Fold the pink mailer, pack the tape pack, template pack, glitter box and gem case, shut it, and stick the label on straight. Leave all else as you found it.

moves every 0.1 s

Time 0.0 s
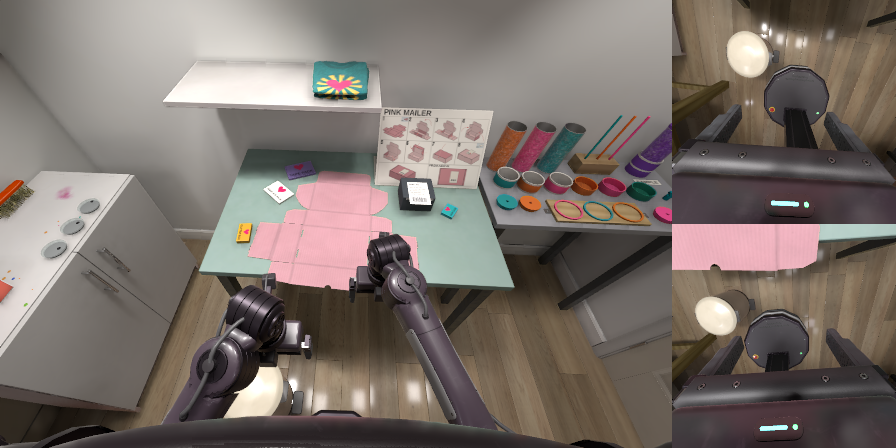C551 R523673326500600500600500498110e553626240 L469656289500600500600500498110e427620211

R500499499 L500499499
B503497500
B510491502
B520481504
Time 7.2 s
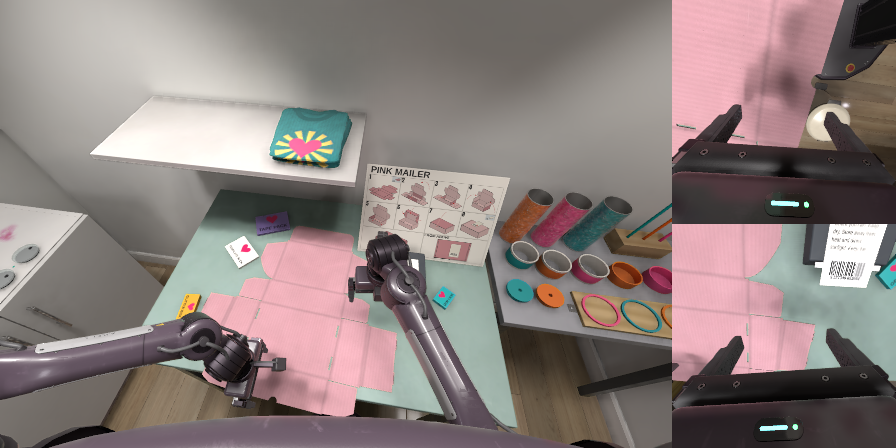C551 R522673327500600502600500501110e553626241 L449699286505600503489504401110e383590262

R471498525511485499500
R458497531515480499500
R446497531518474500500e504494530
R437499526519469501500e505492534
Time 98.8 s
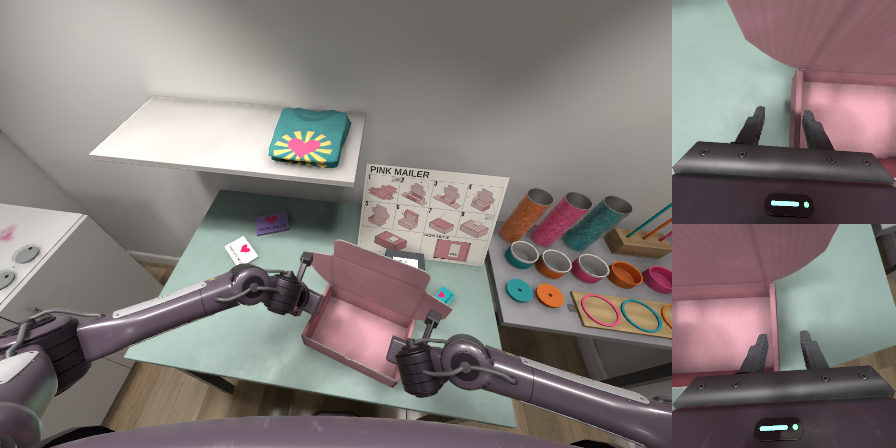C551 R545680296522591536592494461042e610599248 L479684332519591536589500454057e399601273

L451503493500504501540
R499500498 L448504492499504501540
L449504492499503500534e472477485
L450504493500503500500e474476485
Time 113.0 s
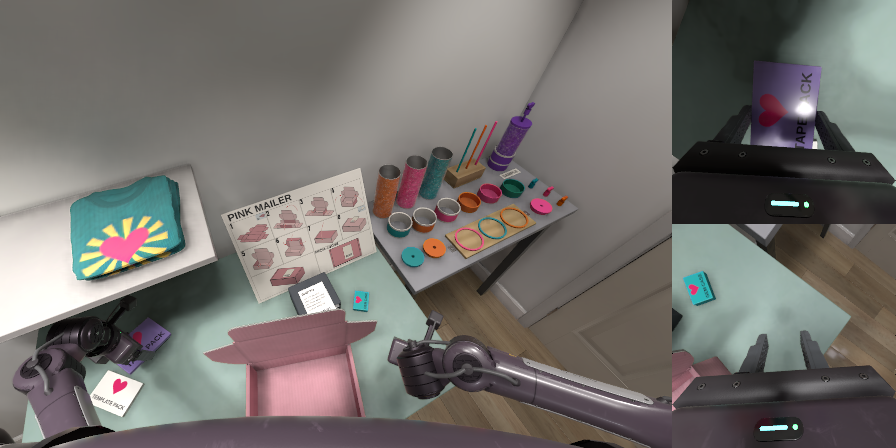C551 R545680296522591536592494461042e611598248 L370695302491598517588516455083e431625228

L537493465496485508500
L536492464497485508500
L534491463498484508500
L534490462498485508500
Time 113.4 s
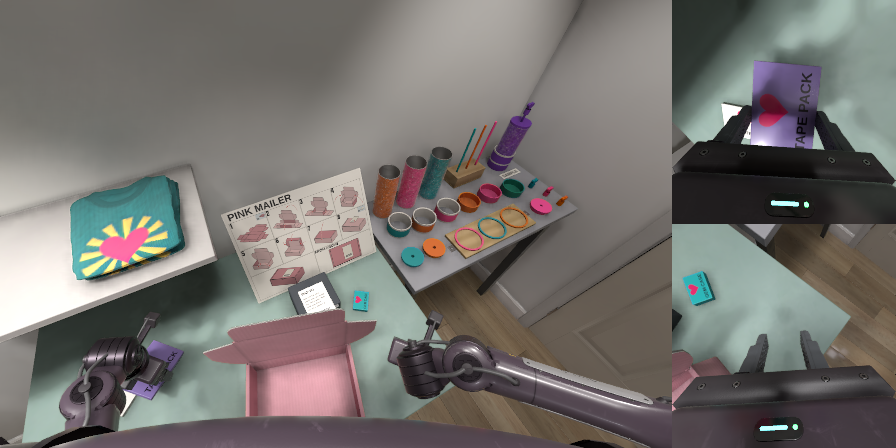C551 R545680296522591536592494461042e611598248 L386691287475597508594526476083e435617202

L535490463498485507500
L537489465499486506500
L539489468500487505500
L543489473502488502500
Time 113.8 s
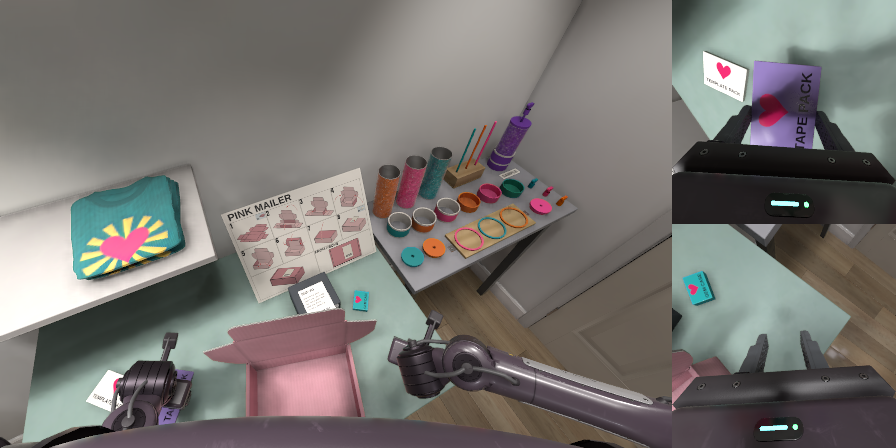C551 R545680296522591536592494461042e611598248 L403687272465594501594535496083e414601189

L546489479505490500500
L548489488507493498500
L548491495508496496500
L545493501508498494500
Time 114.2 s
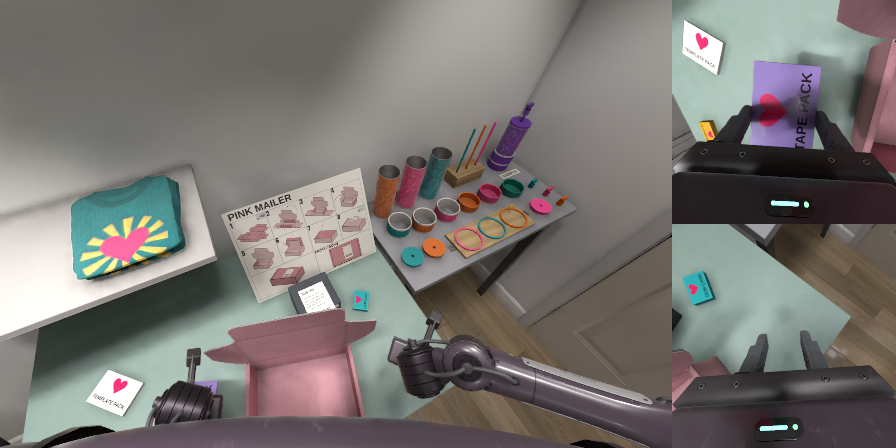C551 R545680296522591536592494461042e611598248 L423682266467594506594532510083e390593204

L540495505508499493500
L541496507509499493500
L545499508510500492500e500518549
L549502512511501491500
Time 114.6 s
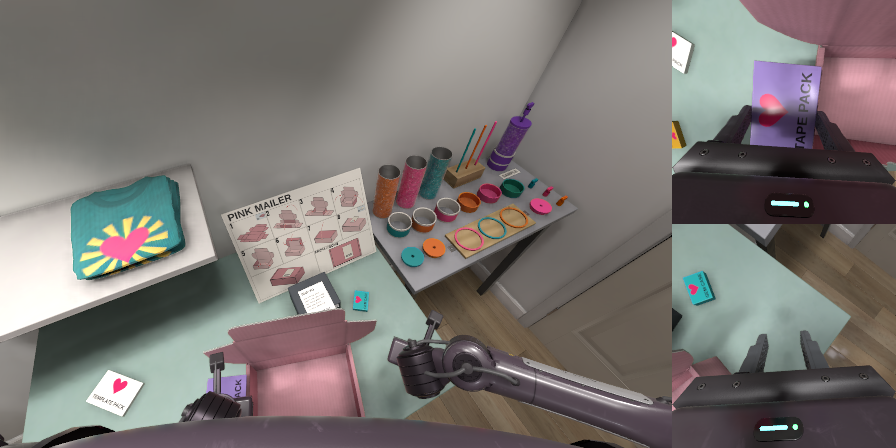C551 R545680296522591536592494461042e611598248 L441681268477596519597520515083e385598224

L554508512510500490500
L552513511509499490500
L544517507506499491500
L532520503504499493500
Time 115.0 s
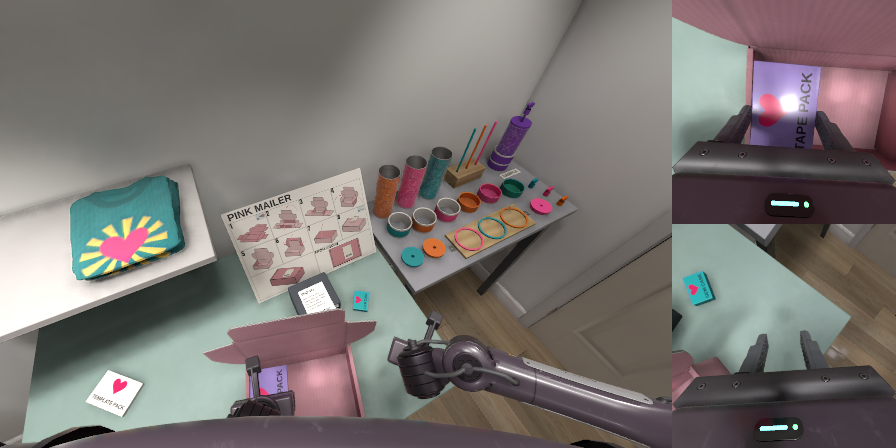C551 R545680296522591536592494461042e610598248 L462686273490595530598505518083e395609226

L519525501502499496500
L507529500
L501529500500500499500e505502493
L499527499e504502496
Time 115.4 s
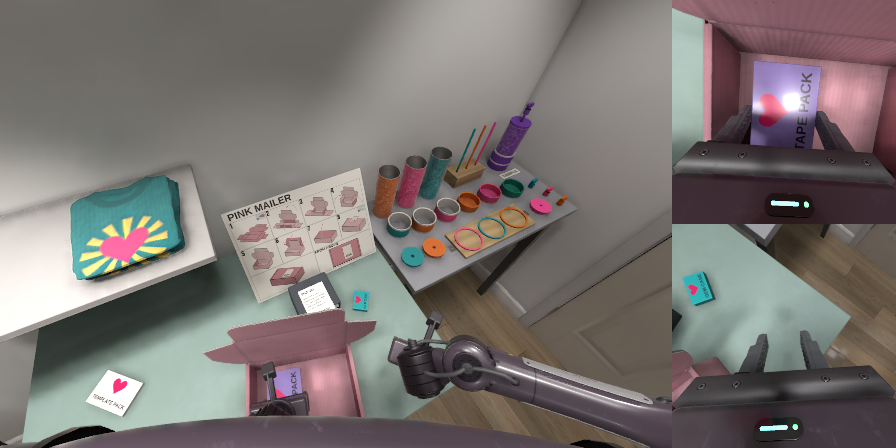C551 R545680296522591536592494461042e611598248 L468699274493595532598501519083e401612222

L499522499
L500516499500500500515
L500509499
hold
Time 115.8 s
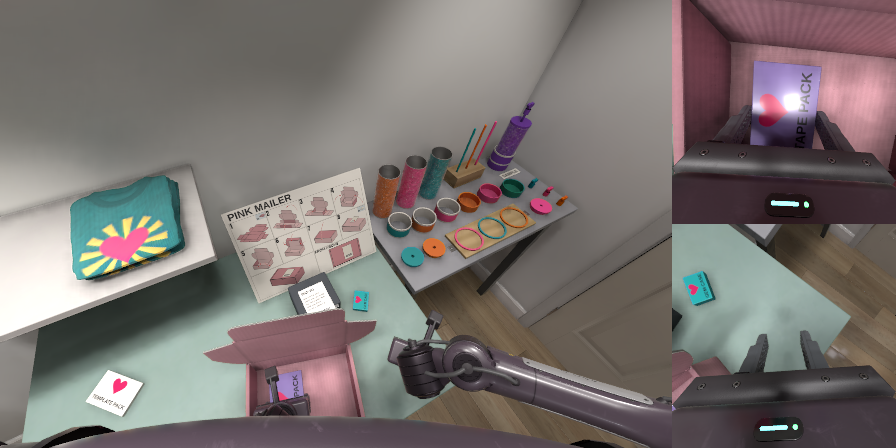C551 R545680296522591536592494461042e611598248 L468706274493595532598500519083e403613221

hold
hold
hold
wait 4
L499500500
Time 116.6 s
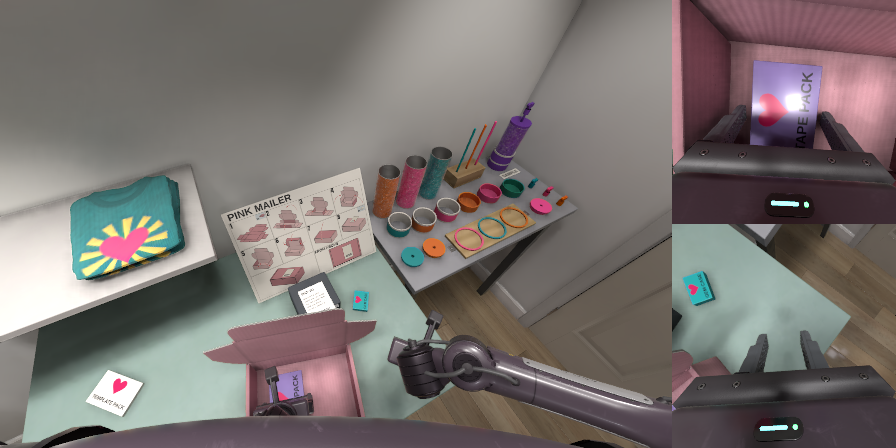C551 R545680296522591536592494461042e611598248 L468706274493595532598501519098e403613221

hold
hold
hold
L499487499
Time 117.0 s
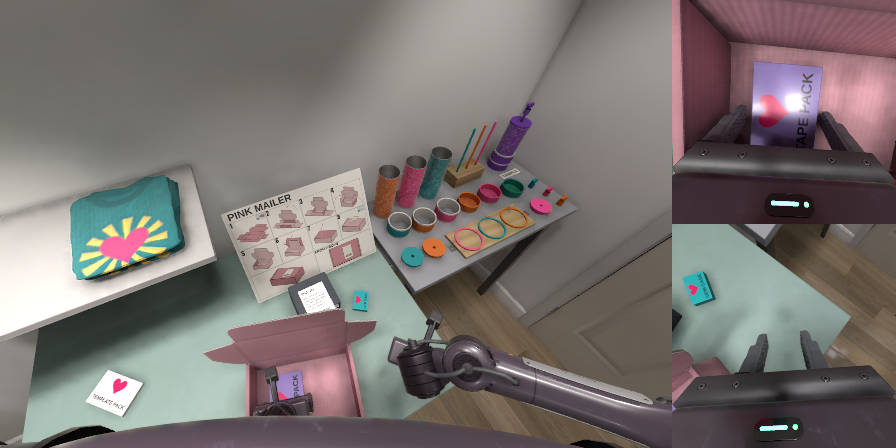C551 R545680296522591536592494461042e611598248 L467706274493595532598501519098e403613221

L499474499
L499465499
L496460500
L488462500501498500500
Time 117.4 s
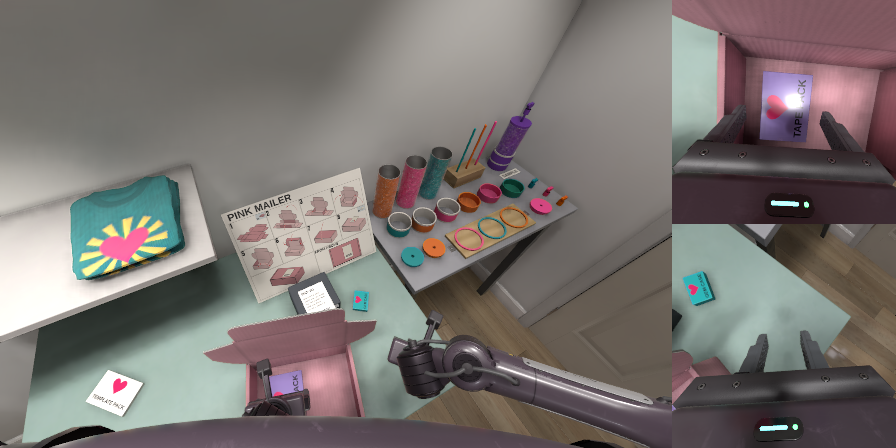C551 R545680296522591536592494461042e611598248 L466690274494595532598500519098e398611223

L478469500502495500503
L467476498501492501500e476480502
L457484496500489502500e473474498
L450494496499486504500e473471492
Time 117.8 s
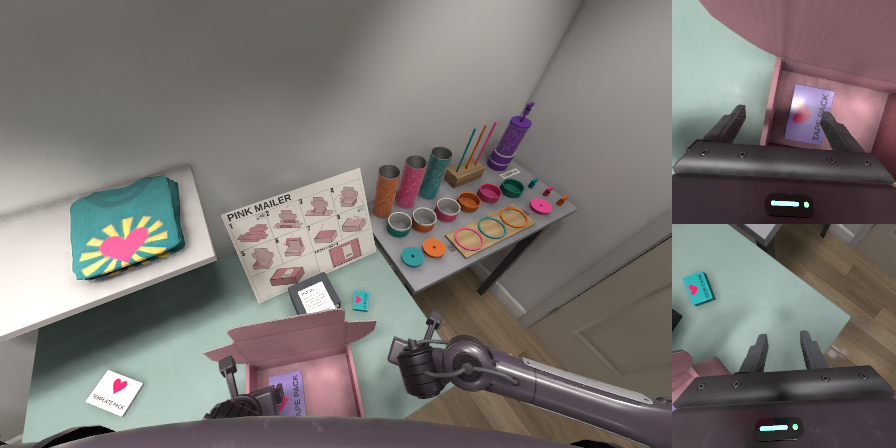C551 R545680296522591536592494461042e611598248 L450681273488594531595502532101e388602223

L446504495498485505500e477468487
L446510496498485505500
L447514497498484505500
L448515499498484504500
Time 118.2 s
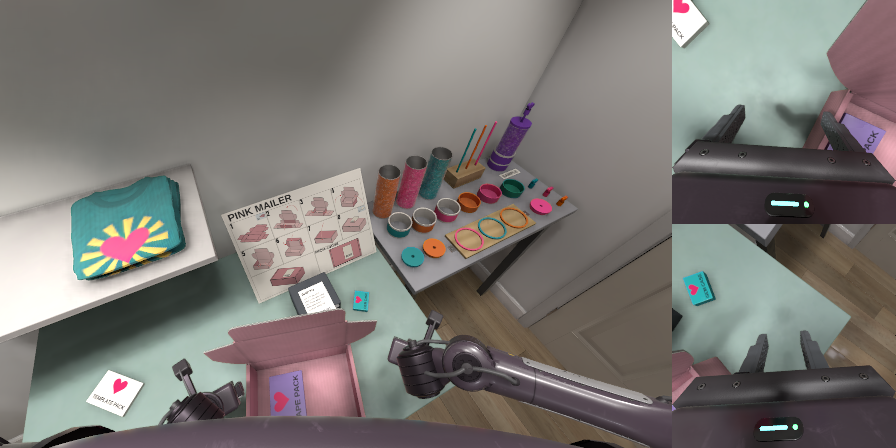C551 R545680296522591536592494461042e611598248 L427686272474594524584510553101e381590215

L448514502499485504500
L446512504500485503500
L446510505500485503500
L446507506501485502500e525510474
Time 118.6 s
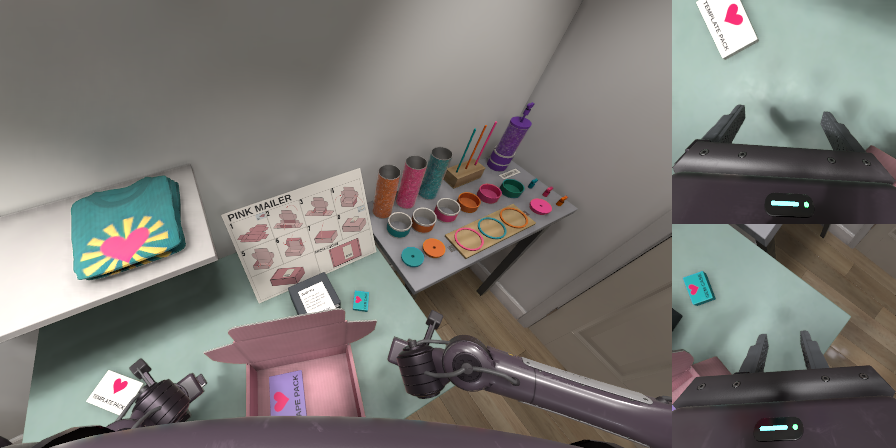C551 R545680296522591536592494461042e611598248 L404692274466593516569514571101e389589200

L447504508502485501500e527514480
L447500507501485499500e532519484
L447495507501485498500
L448491506502485497500
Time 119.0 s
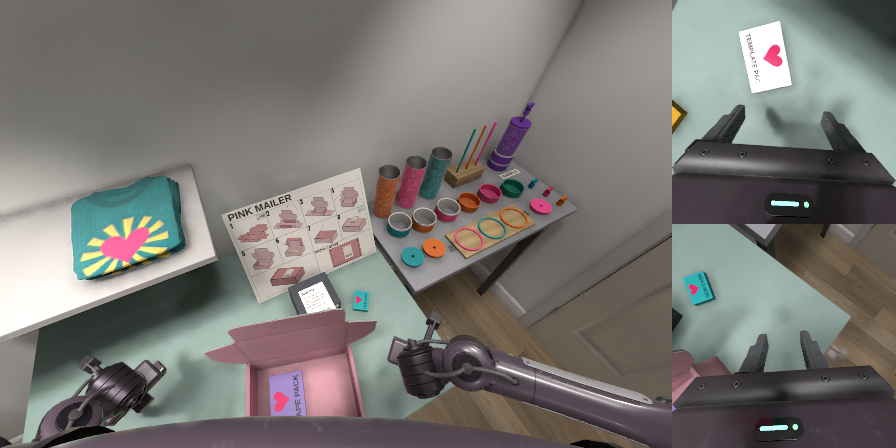C551 R545680296522591536592494461042e611598248 L380691277465593509551511585101e403597193

L450490504503485495500
L452492503503485494500e521529520
L456496502503486494500
L467502500503489495500
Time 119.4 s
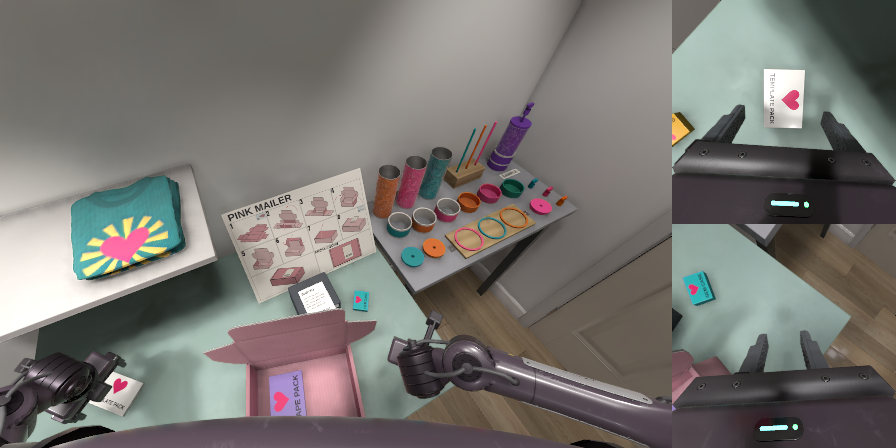C551 R545680296522591536592494461042e611598248 L360689278472596507532502595101e413609200

L479507498503492497500
L490505498502496499500
hold
hold
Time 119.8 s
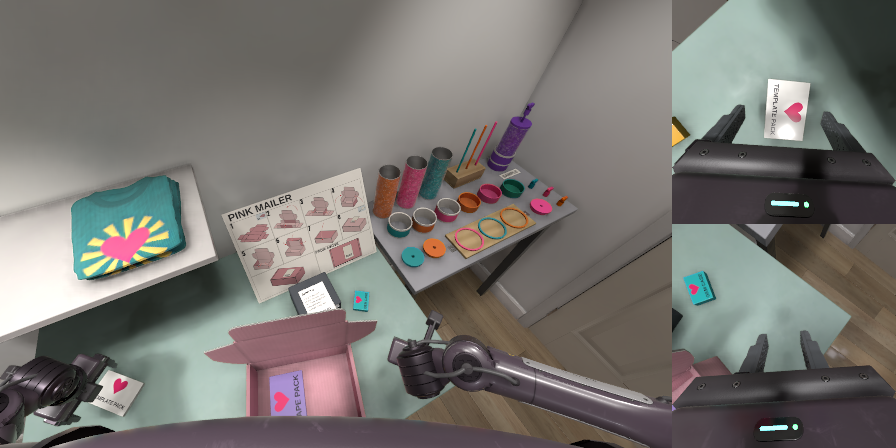C551 R545680296522591536592494461042e611598248 L357691278473596508527500596101e413611203

hold
L500499500
hold
L501503500
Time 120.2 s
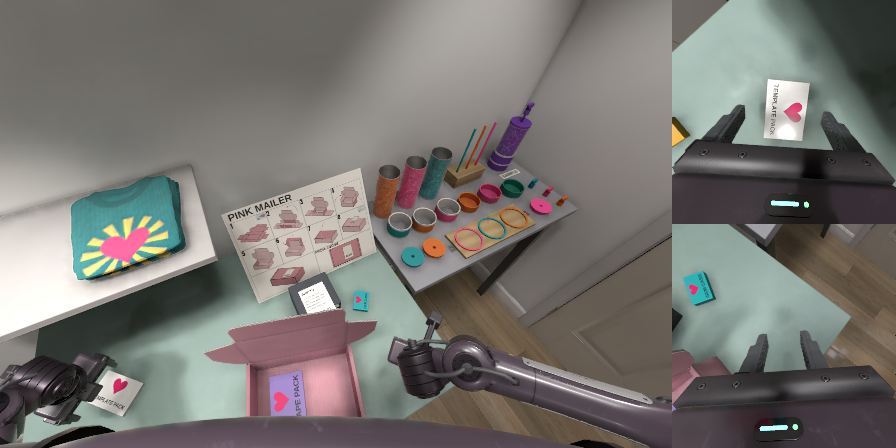C551 R545680296522591536592494461042e611598248 L356691278473596508527500596101e413611203

L504510500
L506517500
L507521501500501500500
L506522501
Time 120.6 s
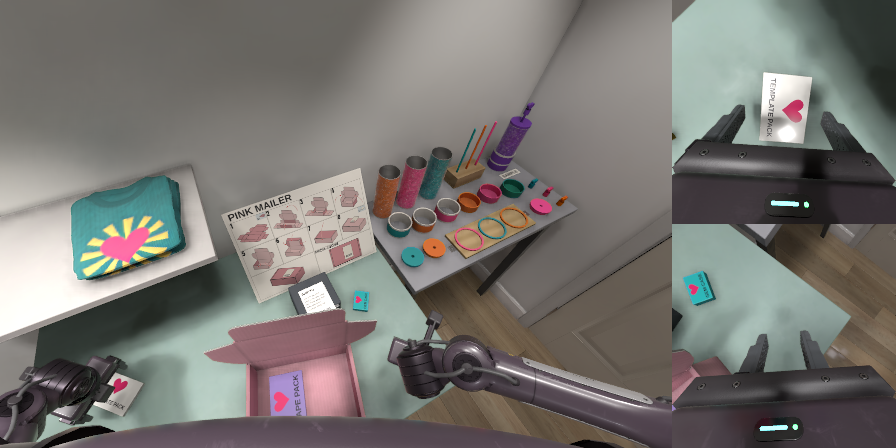C551 R545680296522591536592494461042e611598248 L359699279473596508528500596101e412611204

L503520501
L502516499
L501513499
L501509499
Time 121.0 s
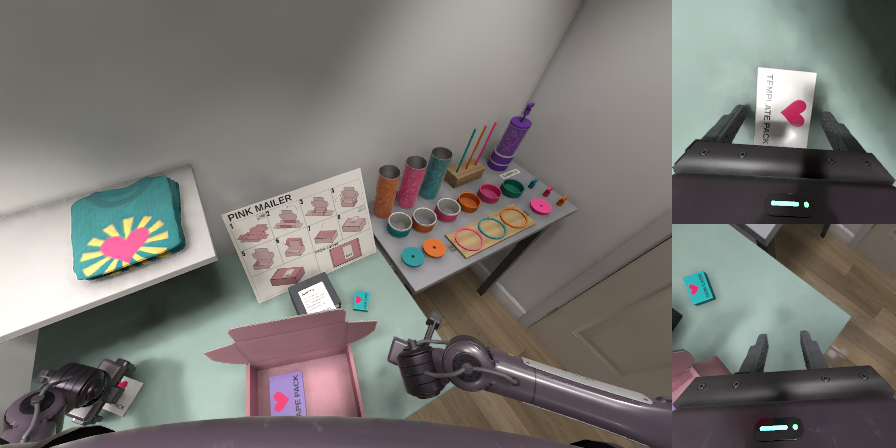C551 R545680296522591536592494461042e611598248 L359707279473596508528500596101e411612206

L501504499
hold
hold
L500499499500500500468
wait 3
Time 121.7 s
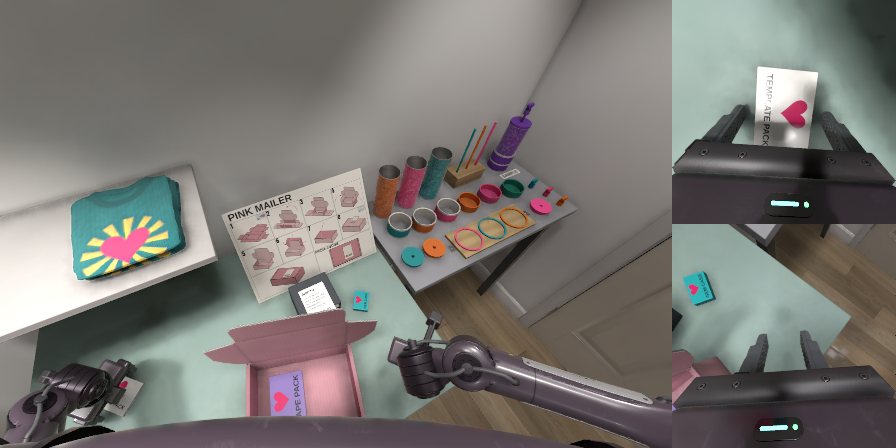C551 R545680296522591536592494461042e611598248 L359707279473596508528500596101e410612206

hold
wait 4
L501499499500500500495
hold
hold
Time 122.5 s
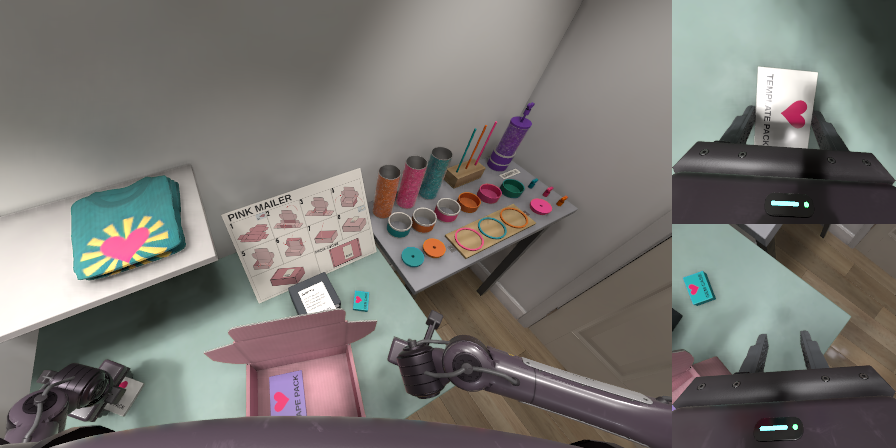C551 R545680296522591536592494461042e611598248 L359707279473596508528500596073e410612206

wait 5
L502499500
hold
hold
hold
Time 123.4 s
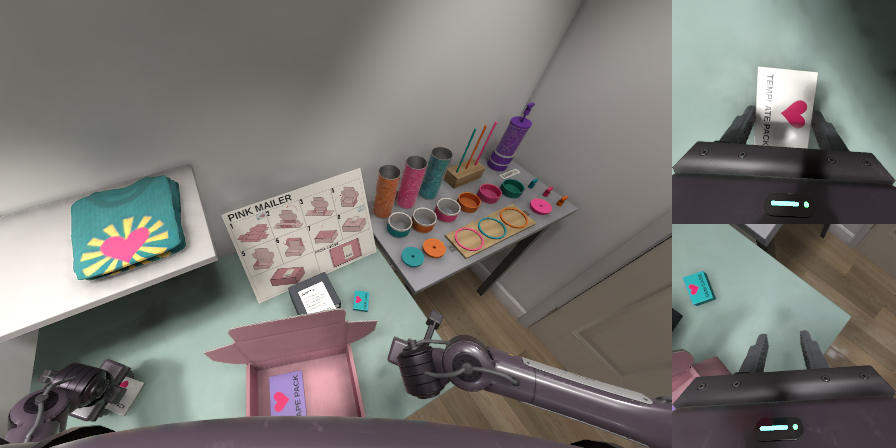C551 R545680296522591536592494461042e611598248 L360707279473596507528500596073e411612206

L501490499
L502480499500501501500e500496492
L507477499500503502500e500494489
L514478500499506503500e501493486
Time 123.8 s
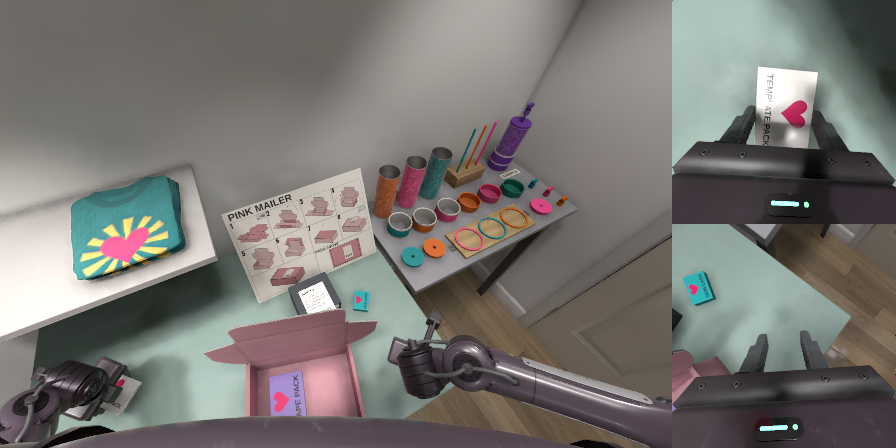C551 R545680296522591536592493461042e611598248 L361701279472596508530501595073e411610203

L528479501499509504500e501489481
L540481503500511505500e498484478
L547485503501512505500e493480479
L549488502501512504500e487479484
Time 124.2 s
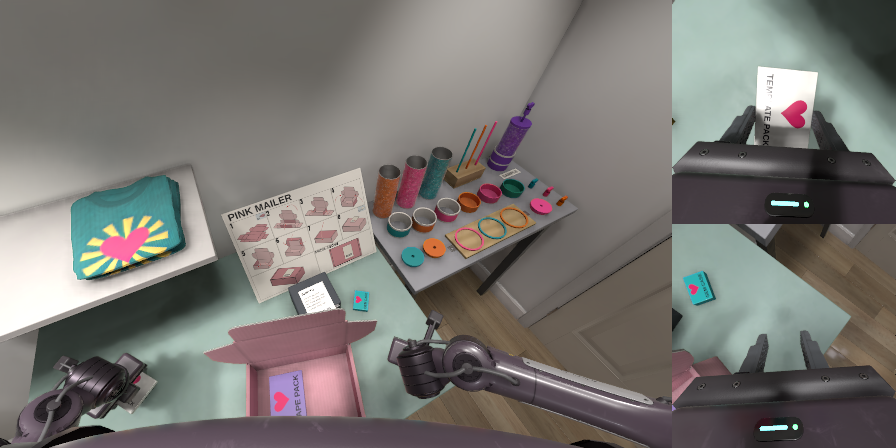C551 R545680296522591536592494461042e611598248 L376693281467594513544503590073e410603194

L550491498500512503500e481477490
L551492496500512502500e475477497
L550492492499512502500e469477505
L550492487498512502500e465479514
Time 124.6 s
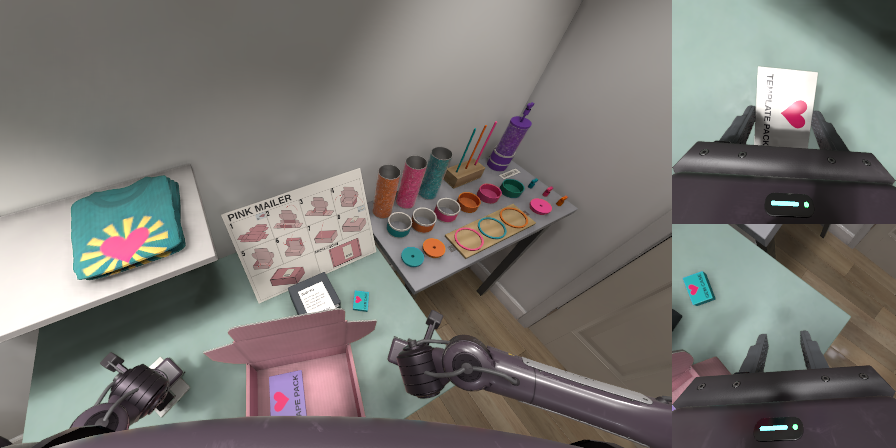C551 R545680296522591536592494461042e611598248 L399689279466592518560506580073e399593193

L549491483497512501500e462481525
L547491481497512501500e463486536
L543491482497512500500e472494538
L539492482496511500500e485505534
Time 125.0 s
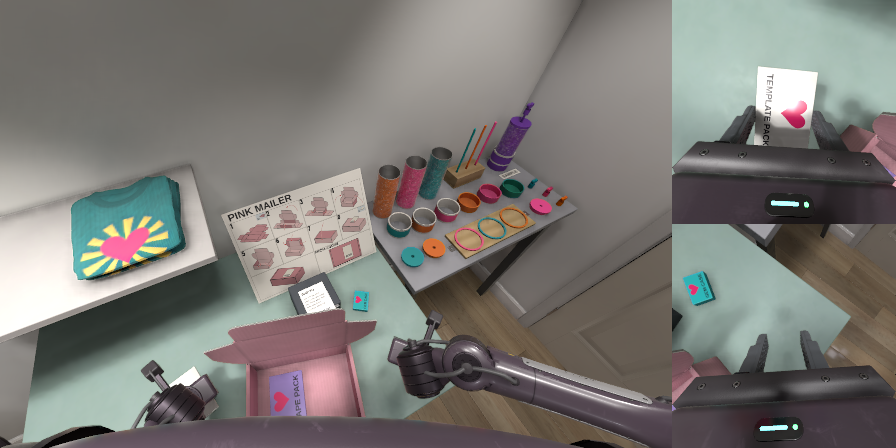C551 R545680296522591536592494461042e611598248 L419685272468593520573510567073e383587207

L540493484496511499500e496516532
L543494487496512499500e506527532
L547495491497514498500e517536532
L551497497498515496500e523537530
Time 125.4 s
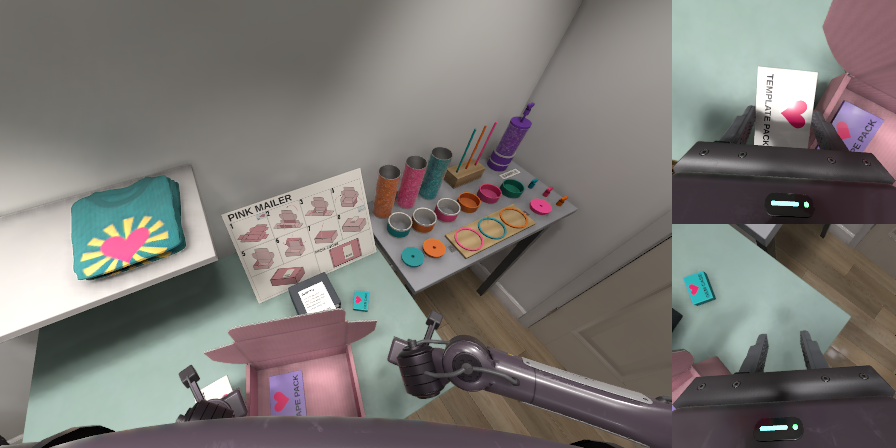C551 R545680296522591536592494461042e611598248 L437682267474594521585512551073e385598221

L552500504498516495500e525532526
L552504510499516495500e523525512
L548508513500515494500e523518493
L539512511501513494500e518510480
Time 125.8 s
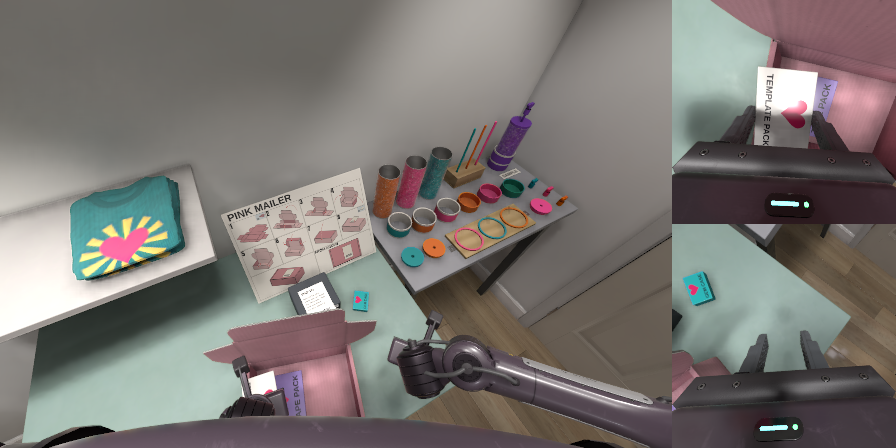C551 R545680296522591536592494461042e611598248 L459684271487596524595506530073e396609226

L528516508502510495500
L516523504502507496500
L507528500501504498500
L501528498
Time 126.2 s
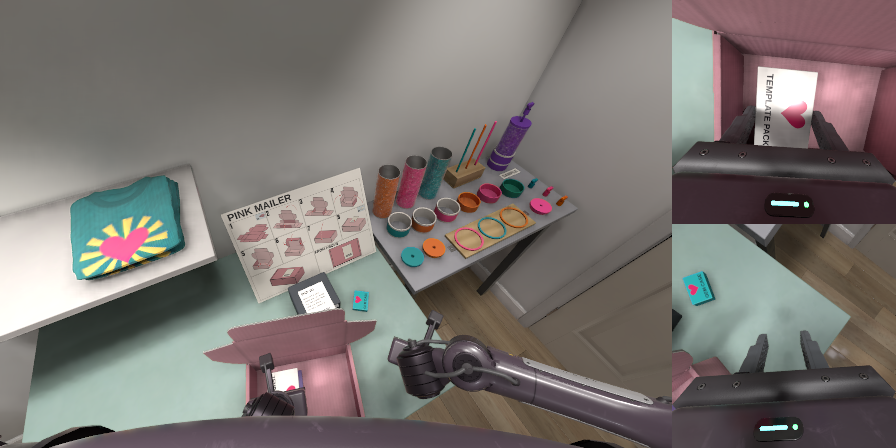C551 R545680296522591536592494461042e611598248 L468694274494596527598501519073e401612218

L499525498
L499520499
L499514499500500499515
L500507499
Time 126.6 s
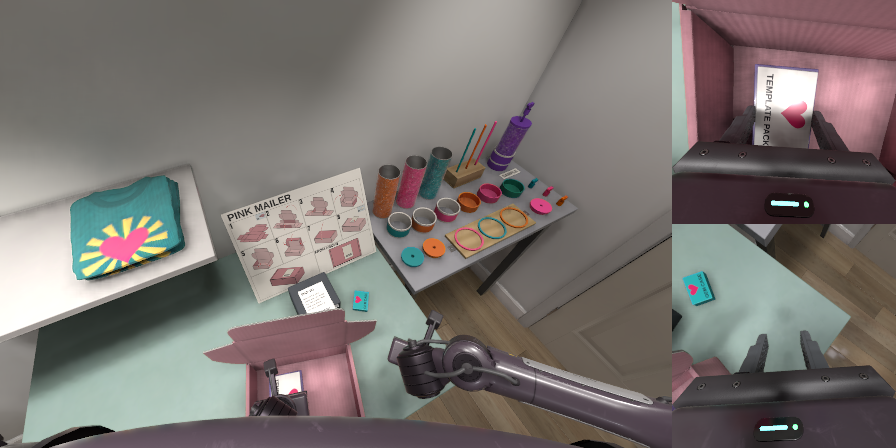C551 R545680296522591536592494461042e610598248 L468703274495596527598500518073e405613215

hold
hold
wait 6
L499500499
hold
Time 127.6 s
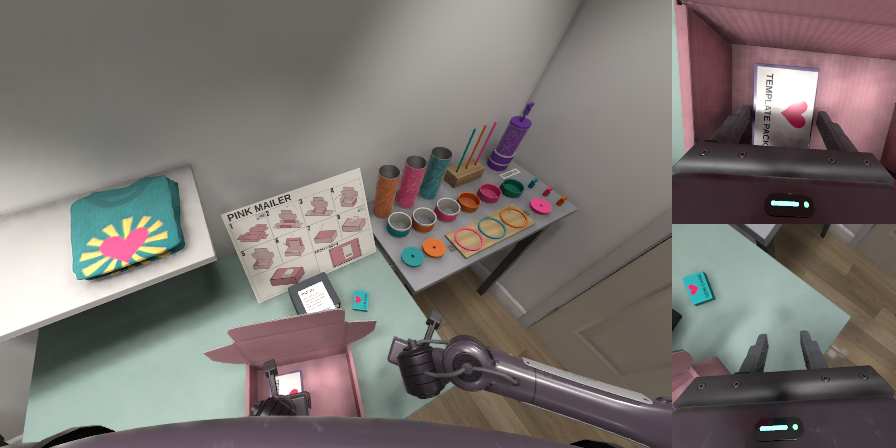C551 R545680296522591536592494461042e611598248 L468704274495596527598500518088e405613215

hold
R498501508500494500540 L499488499
R496502517500488500540 L499475499
R496502522499485501540 L499467499501500500500
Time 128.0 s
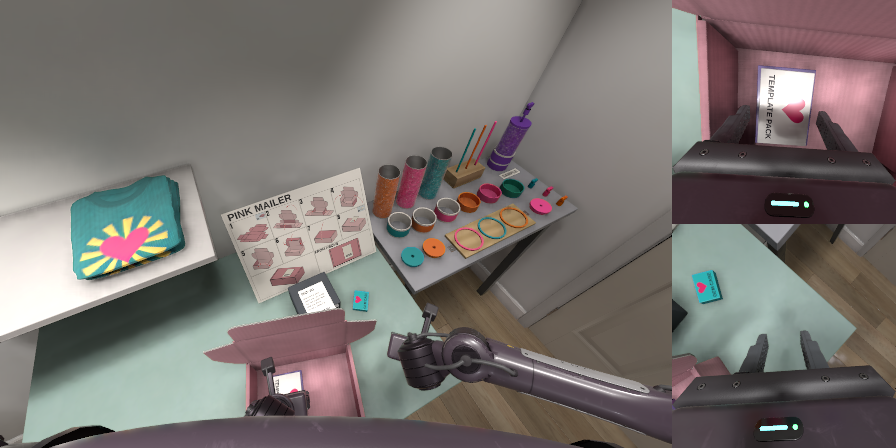C551 R544681301517591538596494472048e611597251 L467696274495596527598500518088e403611216

R496503524498483501540 L497465499
R495504524499481501531 L490471495502499500500
R494504522499481501500 L481480491504498499483e477483502
R494503521499482501500 L469489483504498499500e468470495
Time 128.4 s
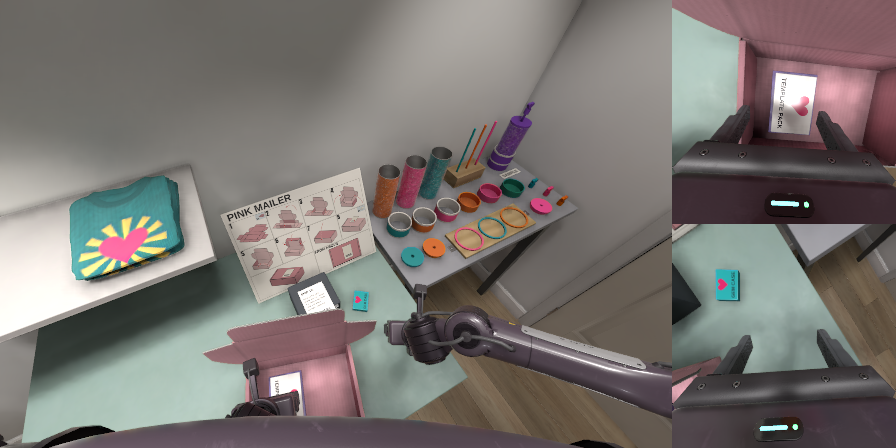C551 R542682312505592539600495500086e611594256 L461685271496595531598498520088e394606218

R493503520498482501500 L459494477
R492502519498482501500 L455498475502499500500
R491502518498482500500 L454500475
R490501516498482500500e494498515 L454501475501499500500
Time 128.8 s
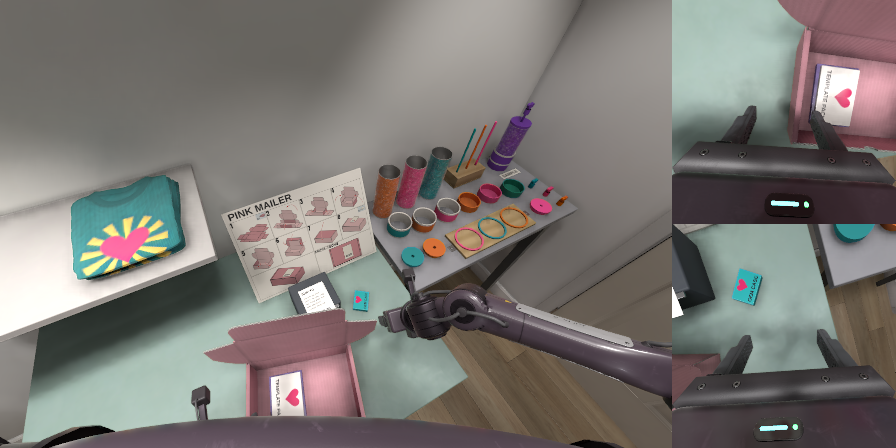C551 R539684321494593536596496528086e610593262 L442685261495594533598497521071e379587217

R490500515498482500500e494497516 L454500476
R488500514498482500500 L453498476500499501500
R487500512498482500500 L453497476500498501500
R487499511498482500500 L453495476
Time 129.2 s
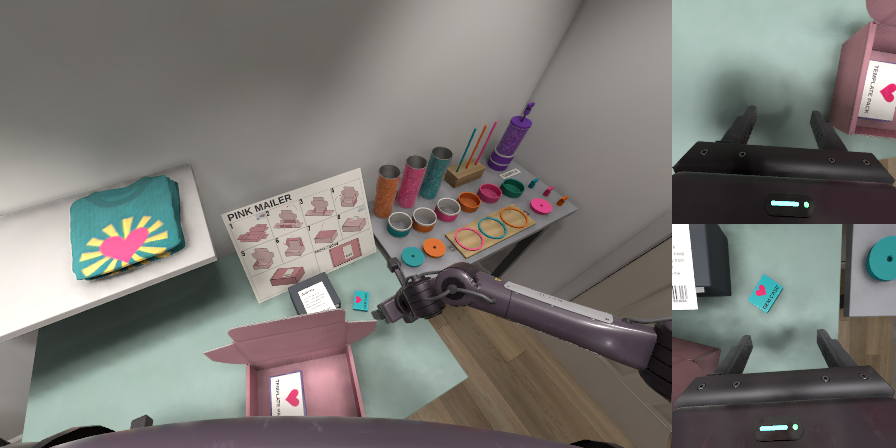C551 R533684327484594529583497556086e606592270 L419683249494594533597498523071e368564229

R487499511499482499500 L453494477500499501500
R486500511499482499500 L453494477500499501500
R486501510499482499500 L453495477499498501500
R486501510499482499500 L454495476499498500500
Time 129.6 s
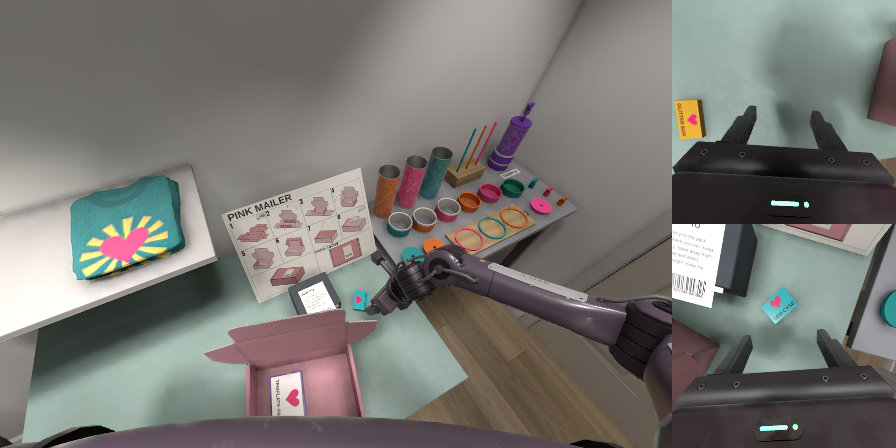C551 R526685332478595522564497577086e600593277 L398681239493595532597498525071e367553239

R486502510499482500500 L454496476499498500500
R487503509500482500500 L454497474499498500500
R488504508500482499500e491500508 L455499474499498500500e500493501
R489505507500482499500e482496518 L456502473499498500500
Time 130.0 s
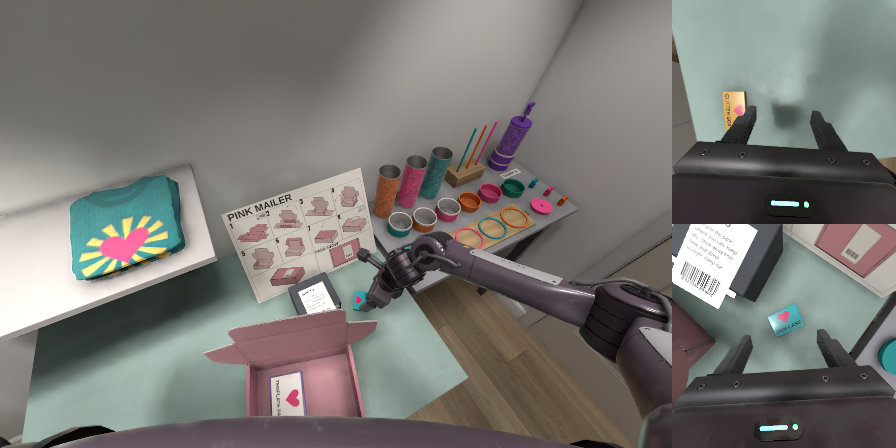C551 R521686336474595515543497590086e595593281 L380680229493595530596498528071e367550241

R490505507499482499500 L457506474499498499500
R492506506499482499500 L459512473498498500500
R495507503499482500500 L464518477498497501500
R498506500499484500500 L474519483498498501500
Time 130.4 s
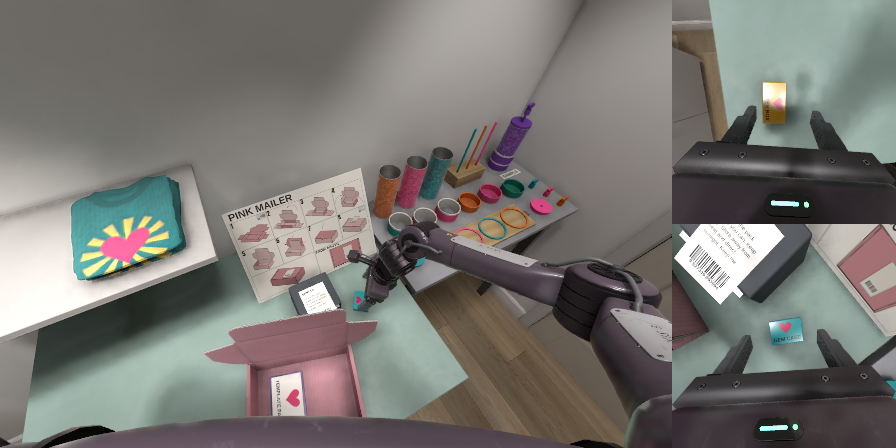C551 R518690338472596506517499599086e588591288 L363687219493596528595498531071e367555236

R501505499499487499500 L484517490498499502500
R502503499499492499500 L493510495
hold
hold
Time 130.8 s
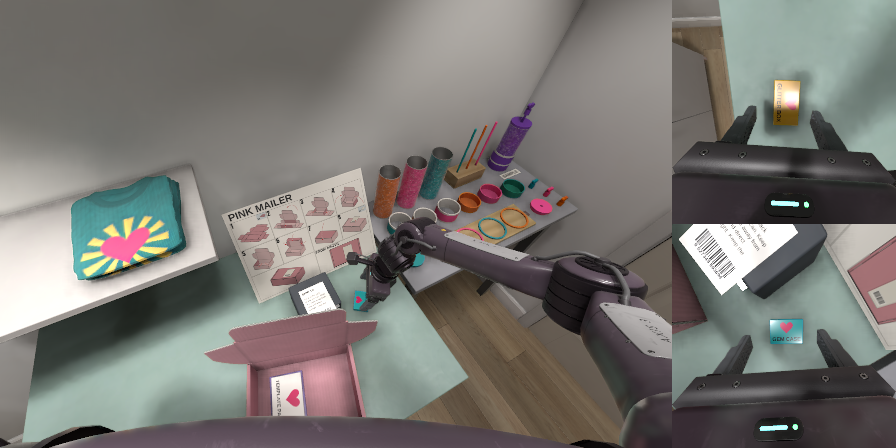C551 R518691338473596502507500600086e585591290 L360691218491596526595500532071e368558233

L501499499
hold
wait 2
L502499498
R502499498
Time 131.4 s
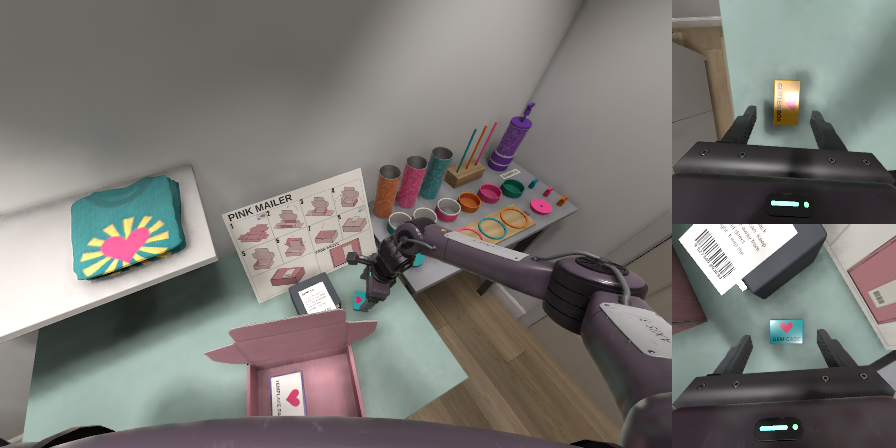C551 R518691338473596502507500600086e585591290 L360691217491596526595500532071e368558233

hold
R501499499
hold
L501504500500499500500
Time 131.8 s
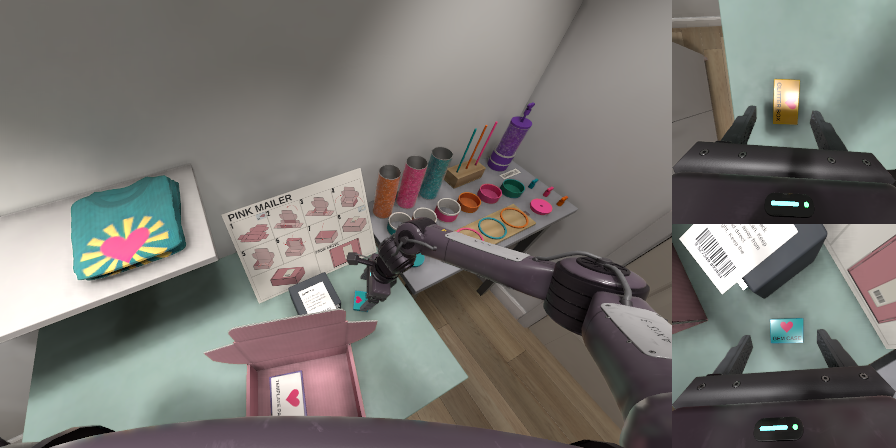C551 R518691338473596502507500600086e585591290 L360691217491596526595500532071e368558233

L502511502500498500500
L502517503500498500500
L502521503500498500500
L502522503500498500500
